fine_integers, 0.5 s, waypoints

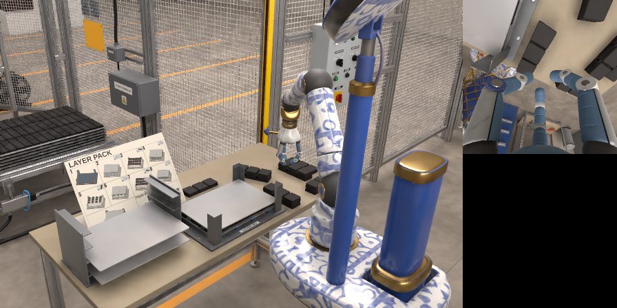R 488 -289 957, 0 -1 -100, 0 -100 1, 28, tips 0 -21 147, 23 14 147, -17 10 146. Base. Camera -571 1031 1773, 66 -62 -43, -68 -73 1
48843,-28890,95680,31363,-42,-4,2830,0,-2066,14672,2268,1376,14684,-1658,980,14624,0,0,0

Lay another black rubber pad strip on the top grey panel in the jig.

48810,-28814,93660,31363,-42,6,4452,0,-3266,14671,2768,1576,14684,-2758,1581,14624,-28,7,-1
